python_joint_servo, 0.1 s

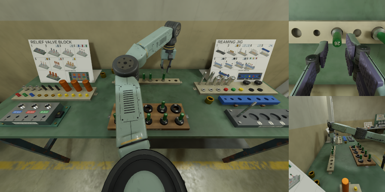R joints -17 107 86 58 77 102 137, 845 -146 109, 1 0 -100, 0 100 0, 29. Torso joints 585. Base. Head 0 46. Camera 236 0 476, 69 0 -72, 0 -100 0
arm.servo_j([-0.300, 1.873, 1.509, 1.016, 1.346, 1.775, 2.394])
arm.gripper.move(0.029)
torso.move(0.585)
base.move(0.000, 0.000, 0.000)
head.move(0.001, 0.804)

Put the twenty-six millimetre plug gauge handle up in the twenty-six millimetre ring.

arm.servo_j([-0.315, 1.847, 1.519, 1.053, 1.358, 1.745, 2.378])
